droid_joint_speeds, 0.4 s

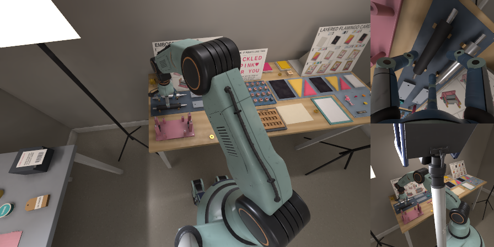R joints -23 46 74 -4 53 24, 544 237 66, -1 0 -100, 100 1 -1, 64, tips 0 -40 147, 34 20 147, -35 20 147. Torso joints 267. Base. Camera 38 201 694, 47 -7 -88, -14 -99 0

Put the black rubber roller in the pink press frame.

[0.00, 0.04, -0.02, -0.01, -0.01, 0.02, 0.55, 0.000, 0.000, 0.000, 0.000, 0.000, 0.000, 0.000, 0.000, 0.000, 0.000, 0.000, 0.000, 0.000]
